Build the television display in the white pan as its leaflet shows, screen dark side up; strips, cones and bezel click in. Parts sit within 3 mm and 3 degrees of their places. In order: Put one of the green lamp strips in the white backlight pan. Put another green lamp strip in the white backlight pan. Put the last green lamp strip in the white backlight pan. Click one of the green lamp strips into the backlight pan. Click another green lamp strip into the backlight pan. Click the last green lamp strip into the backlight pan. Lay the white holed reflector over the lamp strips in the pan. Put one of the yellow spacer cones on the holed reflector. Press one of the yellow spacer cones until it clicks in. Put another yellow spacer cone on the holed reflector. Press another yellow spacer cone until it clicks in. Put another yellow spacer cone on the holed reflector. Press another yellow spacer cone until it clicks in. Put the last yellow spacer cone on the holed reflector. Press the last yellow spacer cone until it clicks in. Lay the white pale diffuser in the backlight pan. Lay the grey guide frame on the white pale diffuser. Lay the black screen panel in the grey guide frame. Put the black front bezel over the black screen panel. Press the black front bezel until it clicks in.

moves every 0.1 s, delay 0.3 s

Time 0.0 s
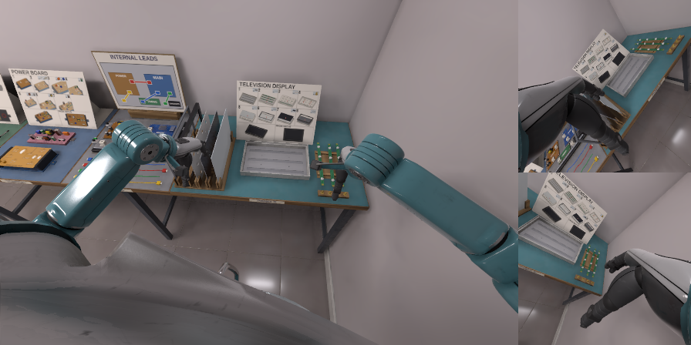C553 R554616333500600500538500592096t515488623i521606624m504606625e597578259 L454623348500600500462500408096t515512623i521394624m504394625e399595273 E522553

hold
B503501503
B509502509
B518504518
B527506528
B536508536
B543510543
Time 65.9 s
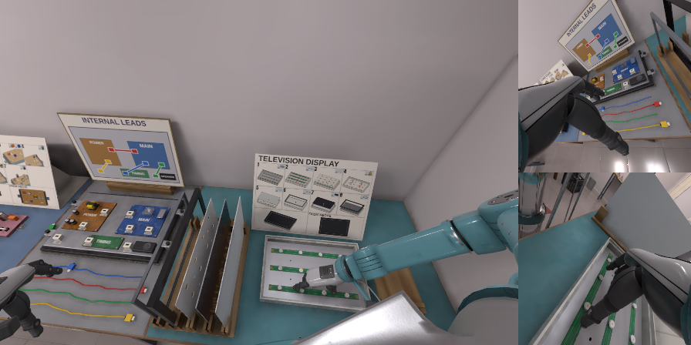C545 R543679303500600500401500511072t515488623i516605624m506543574e608573296 L388626283500600500534500406096t515512623i521394624m504394625e395594190 E480545

Ri503500500m499502516
Ri506501500m498515537
Ri507501500m499546547
Ri505501500m501559535
hold
Rm502526501
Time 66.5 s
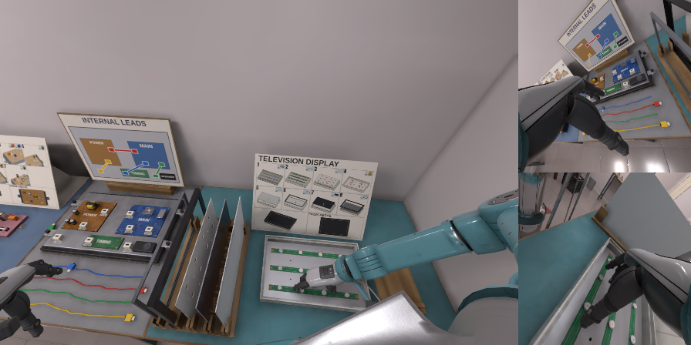C545 R543679303500600500401500511072t515488623i518605624m506545591e608573296 L388626283500600500534500406096t515512623i521394624m504394625e395594190 E480545

hold
Rt500501500i500496501m500500499
R500495500500504500500t500506501i500490501m500492500
R500487500500509500500t500512501i500485501m500487500
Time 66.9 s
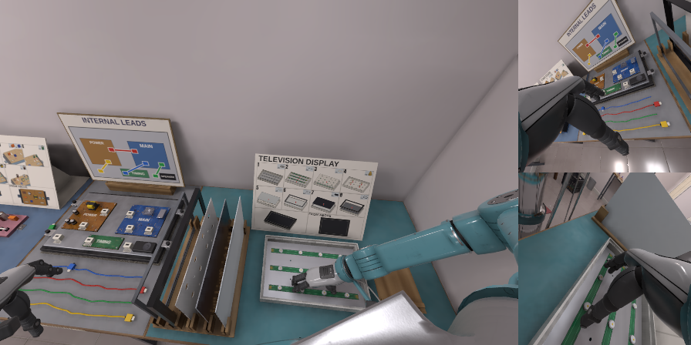C545 R543679303500600500401500511096t515488623i523606624m507604625e608573296 L388626283500600500534500406096t515512623i521394624m504394625e395594190 E480545

R499477500500515500500t500516501i501487500m500487500
R500468500500521500500t500514500i501488500m500488500
R497460502500524499500t500513500i500488500m500488500
R492455504500525499500t500513500i500487500m500488500
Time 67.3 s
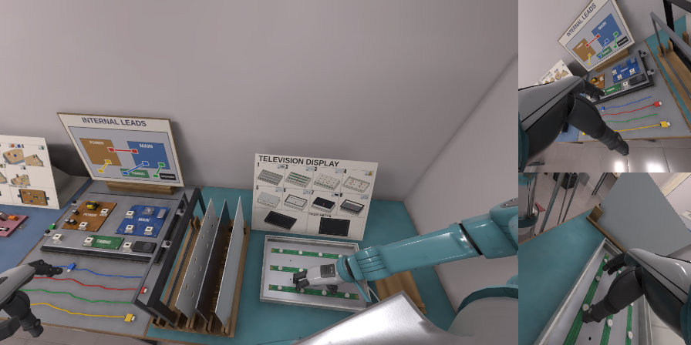C545 R543676303500600500402500518089t515493624i523596625m507598625e610572293 L388626283500600500534500406096t515512623i521394624m504394625e395594190 E480545

R483450507499525498500t500514500i500488500m500488500
R475446510497524497500t500511500i500488500m500488500
R470443511496523496500t500510500i500488500m500488500
R468443510496521496500t500509500i500495500m500489500
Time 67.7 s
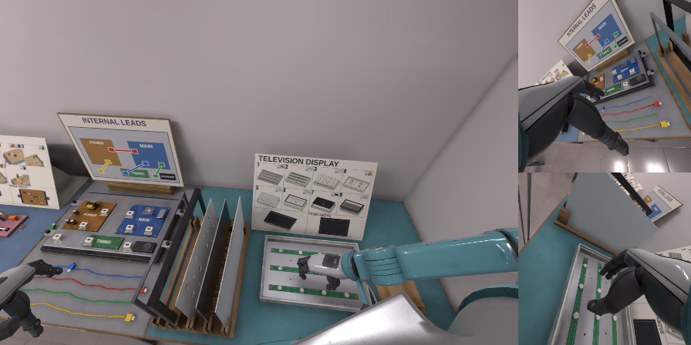C545 R541660304501600499413501550056t515510624i524581625m507583625e618567284 L388626283500600500534500406096t515512623i521394624m504394625e395594190 E480545

R464447510497516496500t500509500i500495500m500495500e468524528
R458453512498510497500t500503500i500497500m500496500e455528535
R450465514500499499500t500503500e447526536
R443479515502487501500t500502499m500497499
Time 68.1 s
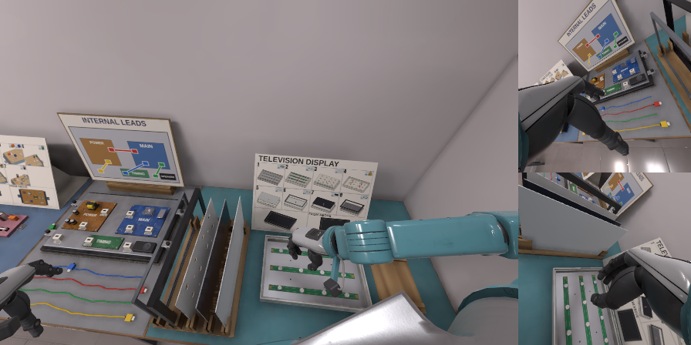C545 R527633308505600492438509578027t515525624i524567625m507567625e615570289 L388626283500600500534500406096t515512623i521394624m504394625e395594190 E480545

R439488515504478503500t499500500m500499500
R438494513505474506500t500502500i500499500
R441498511506473509500t500505499i499497499m500498500
R446501509506474512500t500501500i500501500m500501500
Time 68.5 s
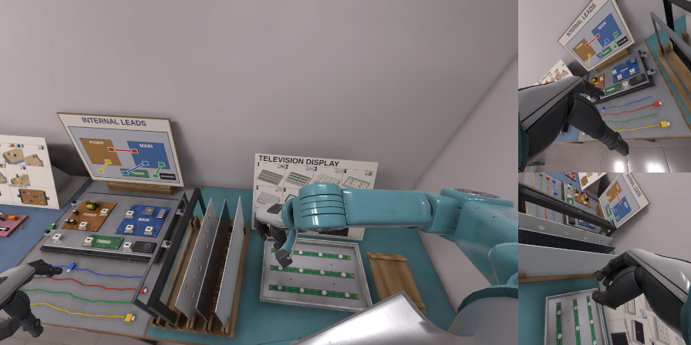C545 R504619314505600493432509573020t515529624i524564625m507564625e594580303 L388625283500600500534500406096t515512623i521394624m504394625e395594190 E480545

R451504507506475515500i500501500m500501500
R454506506506476517500
R457511506505478515500
R461518505505482512500
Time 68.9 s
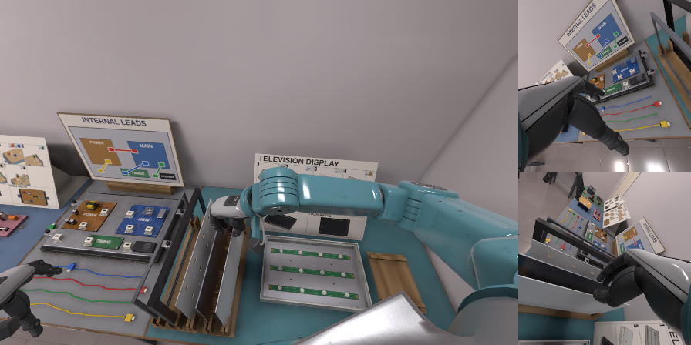C545 R482618319496600501411496546016t515532624i523562625m507563625e578583310 L388625283500600500534500406096t515512623i521394624m504394625e395594190 E480545

R472521504503489509500
R485521503
R494516501
hold
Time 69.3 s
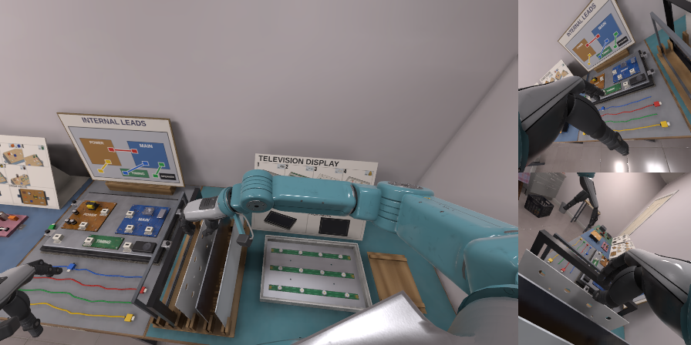C545 R460623321473596503404473512020t515530624i524564625m507565625e569584311 L388625283500600500534500406096t515512623i521394624m504394625e395594190 E480545

hold
R501501501
hold
hold
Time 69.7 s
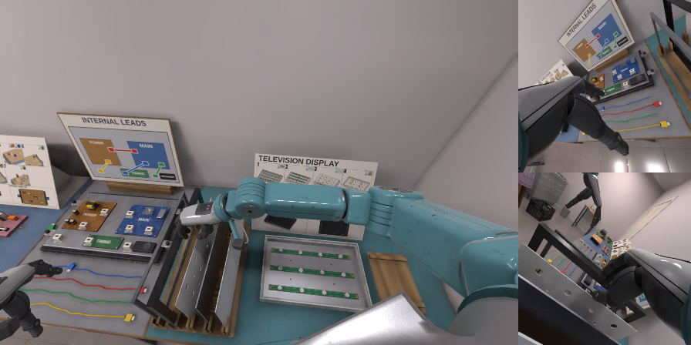C545 R457628322471596503405471511020t515530624i524564625m507565625e565587310 L388625283500600500534500406096t515512623i521394624m504394625e395594190 E480545

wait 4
R501500501
hold
R500500500
hold
hold
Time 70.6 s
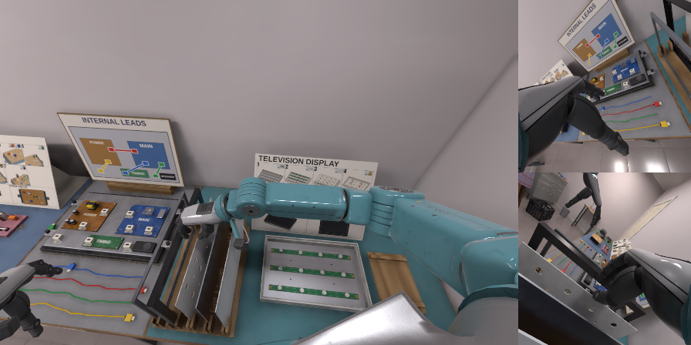C545 R457628322471596503405471511020t515530624i524564625m507565625e566587310 L388625283500600500534500406096t515512623i521394624m504394625e395594190 E480545

R500506500e500498501
R500514500500499500500
R500517500
R500516500
R500514500
R500512500
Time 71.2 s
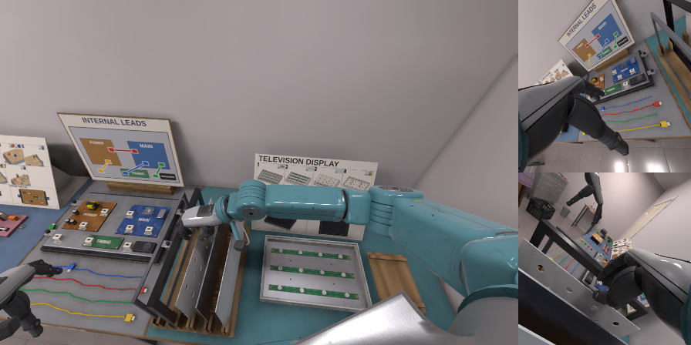C545 R457631322471596503405471510020t515530624i524564625m507565625e566586310 L388626283500600500534500406096t515512623i521394624m504394625e395594190 E480545

R499508500
hold
R500501499
Ri500499500m500499500
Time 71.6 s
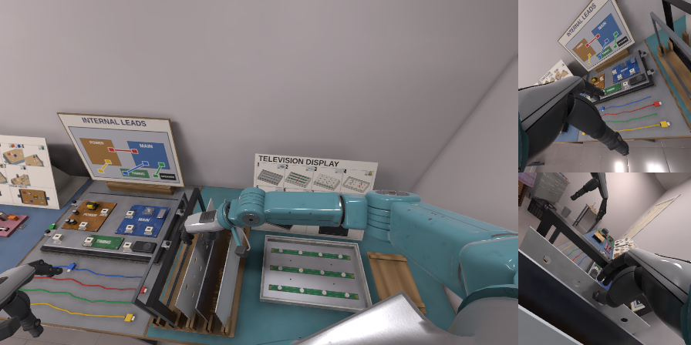C545 R457638322471596503405471510020t515530624i524564625m507565625e565588309 L388626283500600500534500406096t515512623i521394624m504394625e395594190 E480545

R500500500t500504500i500496500m500495500
hold
Rt500504500i500495500m500495500
Rt500504500i500495500m500495500
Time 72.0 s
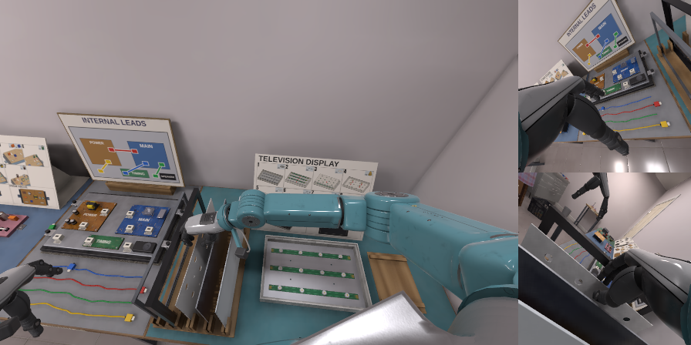C545 R457639322471596503405471510020t515530624i524564625m507565625e565589309 L388626283500600500534500406096t515512623i521394624m504394625e395594190 E480545

Rt500504500i500495500m500495500
Ri500495500m500495500
Rt500504500i500495500m500495500
Rt500504500i500495500m500495500
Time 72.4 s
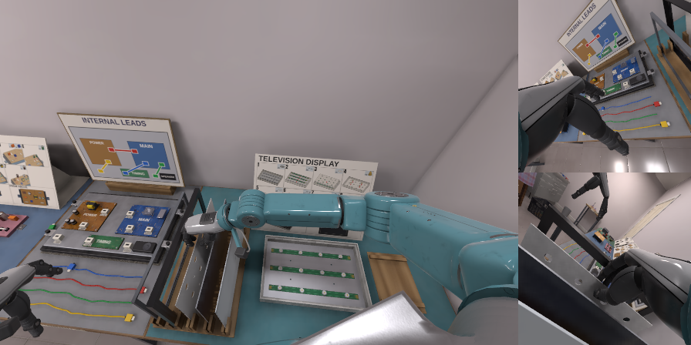C545 R457639322471596503405471510010t515534624i524559625m507559625e565589309 L388626283500600500534500406096t515512623i521394624m504394625e395594190 E480545

Rt500504500i500496500
Rt500504499i499498499m500498499
Rt501511496i498495498m499495497
Rt502518492i498492496m499492495
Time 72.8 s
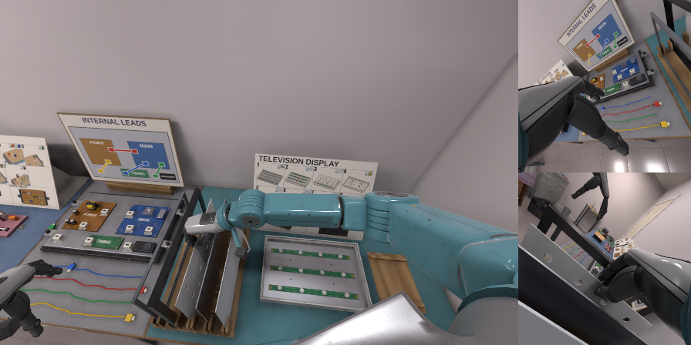C545 R457639322471596503405471510000t515538624i524553626m507553626e565589309 L388626283500600500534500406096t515512623i521394624m504394625e395594190 E480545

Rt502518492
Rt502518493i498490496m499490495
hold
hold
R500491500
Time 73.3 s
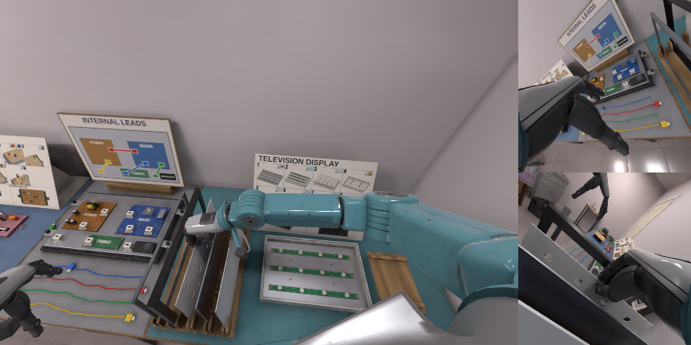C545 R457639322471596503405471510000t515540624i524551625m507552625e565589309 L388626283500600500534500406096t515512623i521394624m504394625e395594190 E480545

R500482500500500498500
R498476501500500493500
R497473501499500488500
R496472500498500484500
R497471500498500482500
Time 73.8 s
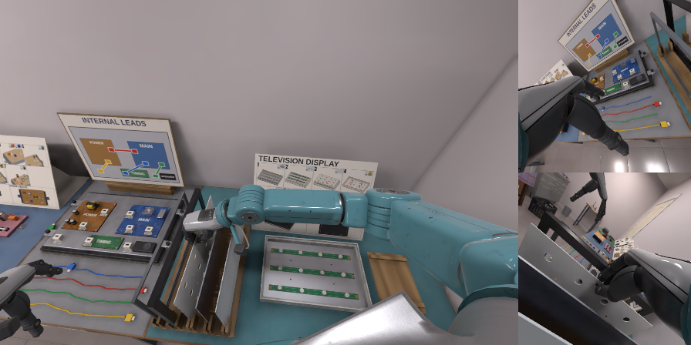C545 R457634322473596503404473510000t515540624i524551625m507551625e565587310 L388626283500600500534500406096t515512623i521394624m504394625e395594190 E480545

R498464500499500487500
R499455500499500493500
R500446500
R500439500500500499500
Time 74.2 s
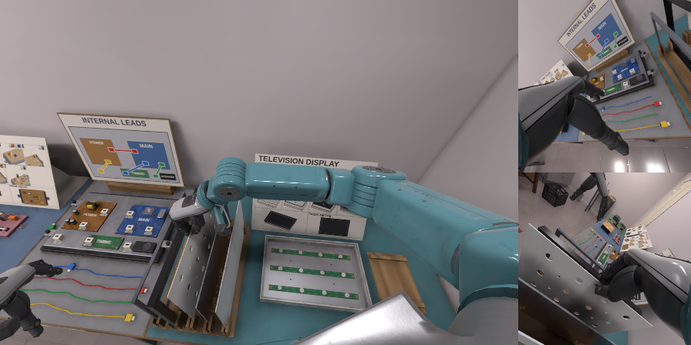C545 R457623322493600501401493511000t515540624i524551625m507551625e556579316 L388626283500600500534500406096t515512623i521394624m504394625e395594190 E480545

R500436501
R504438502500499499500e494465511
R521451508499498496500e510467510
R539468516499497493500e523476507
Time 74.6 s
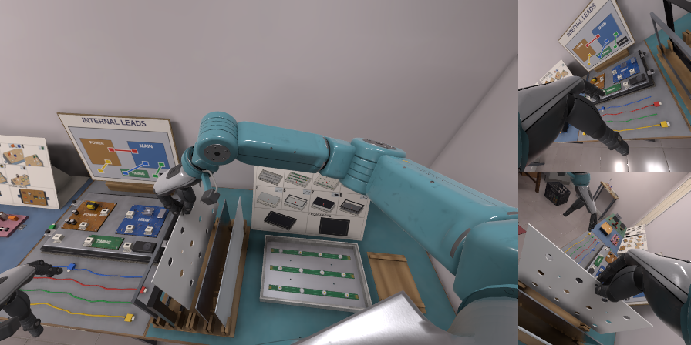C545 R457597322500600500401500511000t515540624i524551625m507551625e552567322 L388626283500600500534500406096t515512623i521394624m504394625e395594190 E480545

R552485521500496492500
R557498522500494491500
R557511516500492488500
R555522507501490485500
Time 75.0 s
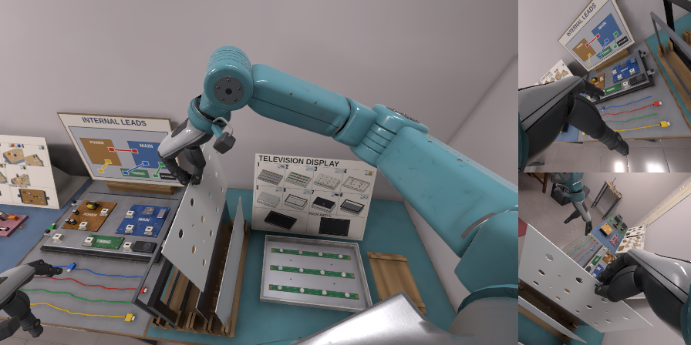C545 R469578326506600500400506507000t515539624i524551625m507551625e555554326 L388625283500600500534500406096t515512623i521394624m504394625e395594190 E480545

R548533497502488483500
R541540488503486482500
R536544483504485482500
R533544482504486483500
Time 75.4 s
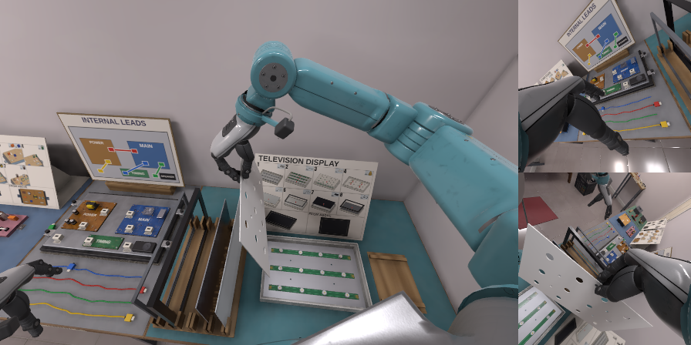C545 R493584332524597504403524495000t515539624i524550625m507551625e571553325 L388625283500600500534500406096t515512623i521394624m504394625e395594190 E480545

R532543481504486483500
R532541482505485484500
R530538483506484485500
R527534483507484487500t502519492i497492497m499492496e504507496
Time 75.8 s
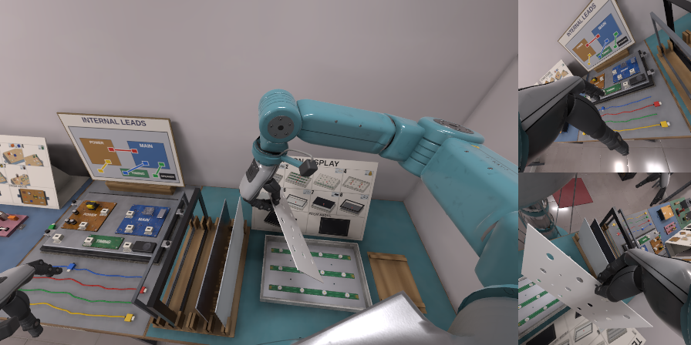C545 R510602325546587516416549477000t515539624i524550625m507551625e577558322 L388625283500600500534500406096t515512623i521394624m504394625e395594190 E480545

R525529485508483488500e504507496
R522525487509482490500
R520521488509482491500
R518518489510482492500
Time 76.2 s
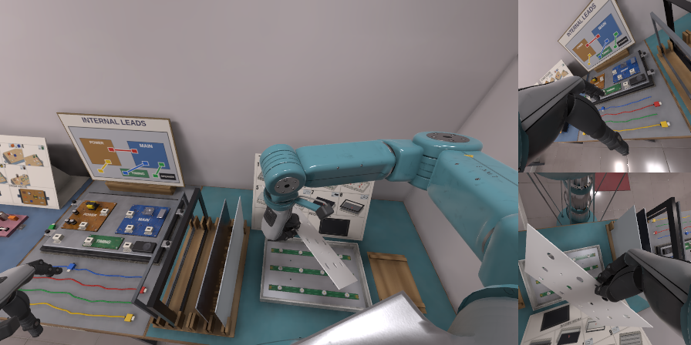C545 R523618318557573537435568465000t515539624i524551625m507551625e580562320 L388625283500600500534500406096t515512623i521394624m504394625e395594190 E480545

R517517490510482493500
R518517490510482493500
R518517490510482493500
R518517490510481493500
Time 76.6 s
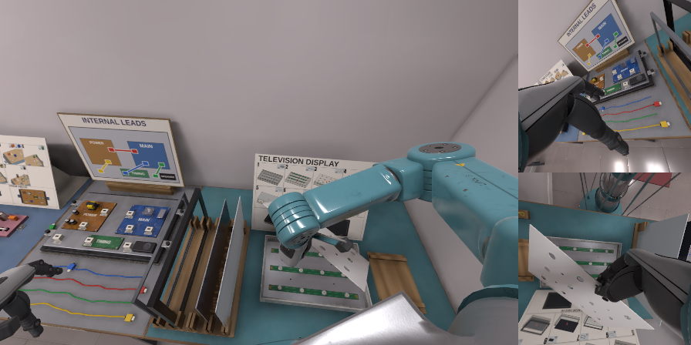C545 R531626314552559562455581461000t515540624i523551625m507551625e581567318 L388626283500600500534500406096t515512623i521394624m504394625e395594190 E480545

R518517490511481493500
R519518491511482493500
R519518491510482493500
R518517492509483493500
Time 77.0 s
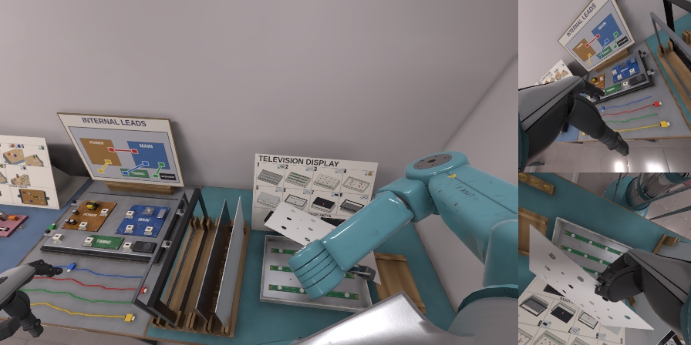C545 R539633311537543583475590464000t515540624i523551625m507551625e583571315 L388626283500600500534500406096t515512623i521394624m504394625e395594190 E480545

R515513494508486494500e509511489
R511509495506490496500e512511487
R506505497503495498500e509506491
hold
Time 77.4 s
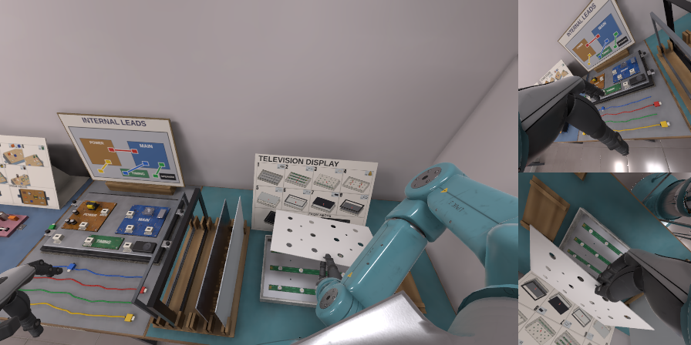C545 R546640308517527595493596474000t515540624i523551625m507551625e585576312 L388626283500600500534500406096t515512623i521394624m504394625e395594190 E480545

hold
hold
hold
hold
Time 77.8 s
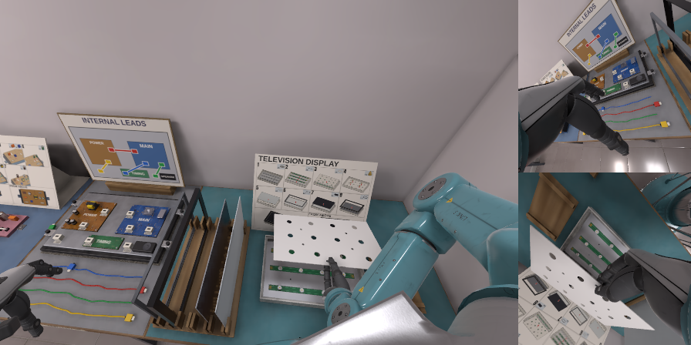C545 R548642307511523597497597477000t515540624i523551625m507551625e588579308 L388626283500600500534500406096t515512623i521394624m504394625e395594190 E480545

hold
R496508495497500500500e500506496
R491517490494500501500e499513491
R487524485491500502500
R486527484490501502500
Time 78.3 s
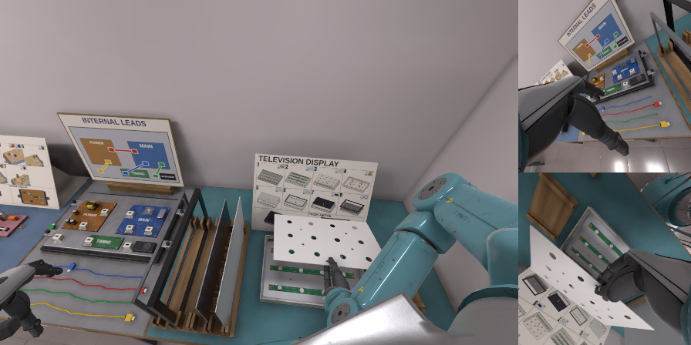C545 R548642307511523597497597477000t515540624i523551625m507551625e588578308 L388626283500600500534500406096t515512623i521394624m504394625e395594190 E480545

R489525488492501501500
R493521493495500501500
R497518497497500501500
R500517498
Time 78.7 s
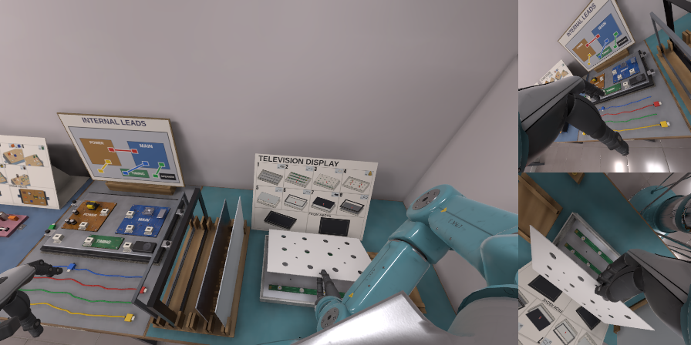C545 R543652301511534593495594466000t515539624i523551625m507551625e586584305 L388626283500600500534500406096t515512623i521394624m504394625e395594190 E480545

R503513500500500499500
R504508500500499498500
R503508500500499498500
R500510500500500498500
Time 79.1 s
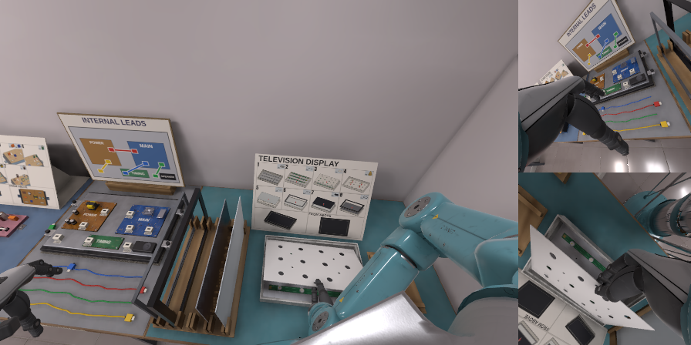C545 R541659299512539591494592462000t515539624i523551625m507551625e584588303 L388626283500600500534500406096t515512623i521394624m504394625e395594190 E480545

R498510502499500499500
R498508503496500499500
R499507504492500500500
R500506504488500501500
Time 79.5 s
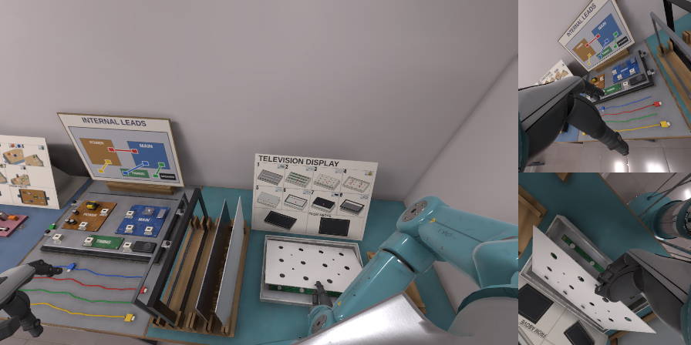C545 R542665299512538592497592462000t515539624i523551626m507550625e582589302 L388626283500600500534500406096t515512623i521394624m504394625e395594190 E480545

R500506503487500502500
R500506501487500502500
R500507500487500501500
R500507500487500501500
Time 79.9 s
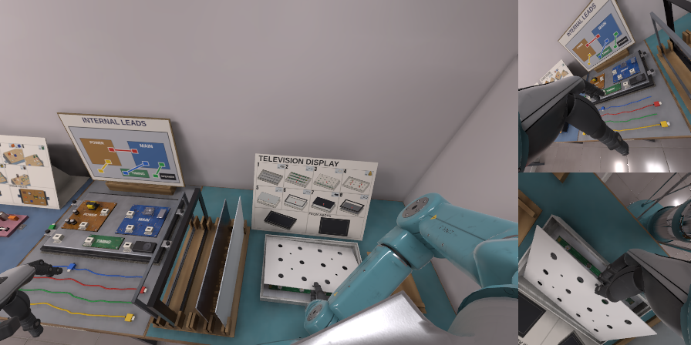C545 R542668300512548587497588452000t515540624i523551626m507550625e583587304 L388626283500600500534500406096t515512623i521394624m504394625e395594190 E480545

R501507500488500501500
R501506500490500501500
hold
Rt501517493i497488495
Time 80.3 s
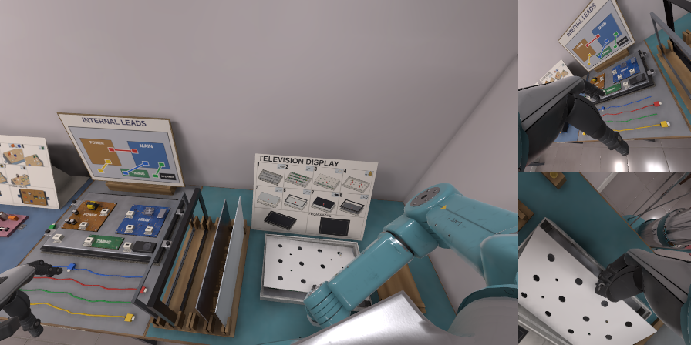C545 R541671299511562578496578438000t515540624i523552626m507551625e586583306 L388626283500600500534500406096t515512623i521394624m504394625e395594190 E480545

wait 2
R500501500t500509497i499494498m499496498
Rt501500500i501500500m500499500
Rt500499500i500501500m500501500
Rt500498500i500501500m500501500
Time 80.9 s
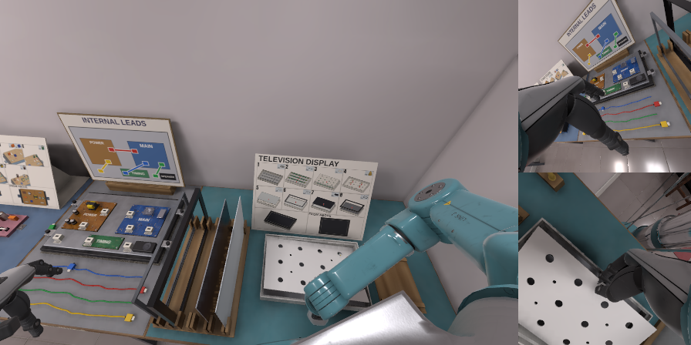C545 R541673299510570571495571430000t515540624i523553626m507551625e587581307 L388626283500600500534500406096t515512623i521394624m504394625e395594190 E480545

Rt500498500i499502500m500502500
Rt500497500i500502500m500503500
Rt500493500i500507499m500508499
Ri500505499m500509499
Rt500497500i500503499m500510499
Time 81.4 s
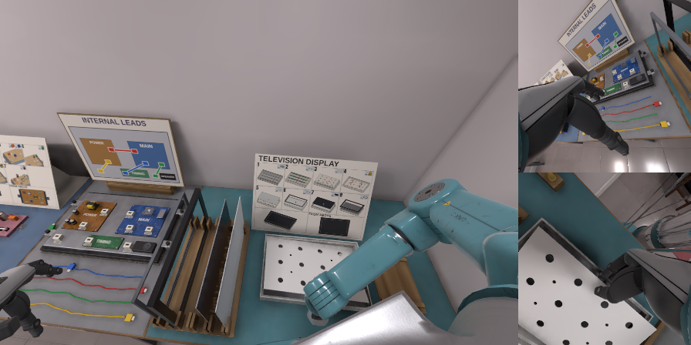C545 R541674299510570570495571430002t516538624i523556627m507553626e587581307 L388626283500600500534500406096t515512623i521394624m504394625e395594190 E480545

Rt500501500m500511501
R502501497i500499500m500511503
R507501495m500511504
R511501493m500511505
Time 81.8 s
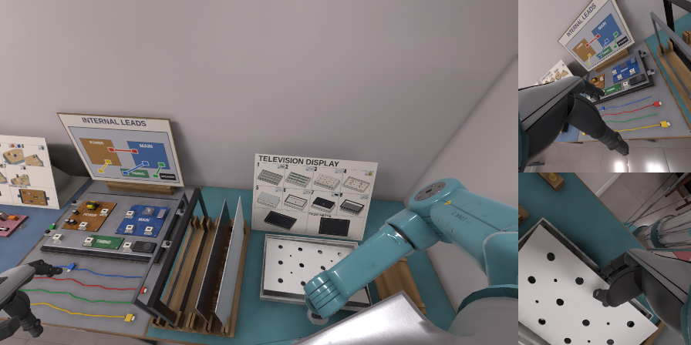C545 R541673299510570570495571430012t515532624i523561626m506556622e587581307 L388626283500600500534500406096t515512623i521394624m504394625e395594190 E480545

R513501493m501511505
R512501494
R512501494
R512500493
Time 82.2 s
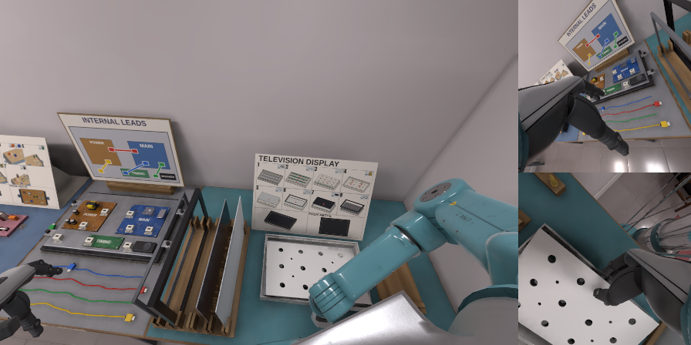C545 R544673297510571570494571429013t516534624i523561626m506562624e589580306 L388626283500600500534500406096t515512623i521394624m504394625e395594190 E480545

R512498491m501505502
R511495489m501504502
R510491489m500500501
R509484489m500494499e509492499
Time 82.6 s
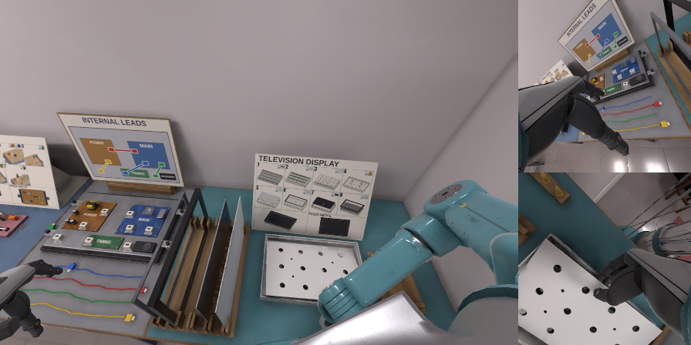C545 R549672294510571570494571430014t516534624i523561626m506564626e593580304 L388626283500600500534500406096t515512623i521394624m504394625e395594190 E480545

R508475490m499493498
R507473492
R506478494
R504486496
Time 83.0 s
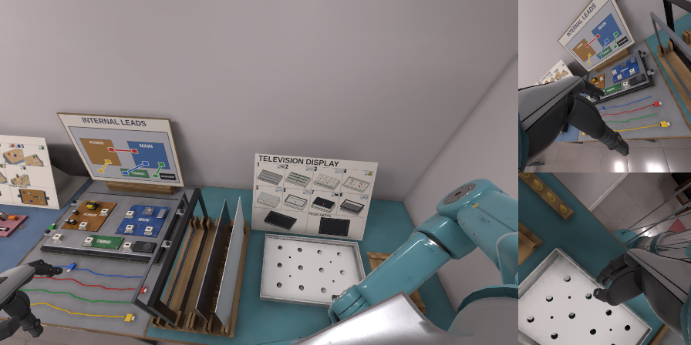C545 R553667290510571570495571430014t516534624i523561626m507564627e597577303 L388626283500600500534500406096t515512623i521394624m504394625e395594190 E480545

R502494498
hold
R500500500
hold
